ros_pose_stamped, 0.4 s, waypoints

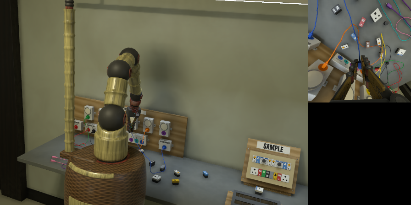R 689 198 207, 16 17 -97, -70 71 1, 11. Base. Camera -1087 -596 968, 91 32 -27, 35 -93 8
pose: {position: {x: 0.6893, y: 0.1982, z: 0.2074}, orientation: {x: -0.375, y: 0.920, z: 0.047, w: 0.106}}
gripper: {position: 0.0106}
base: {forward: 0.0000, left: 0.0000, turn_left: 0.000}

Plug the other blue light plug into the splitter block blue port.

pose: {position: {x: 0.7418, y: 0.1926, z: 0.1382}, orientation: {x: -0.081, y: 0.990, z: 0.011, w: 0.119}}
gripper: {position: 0.0000}
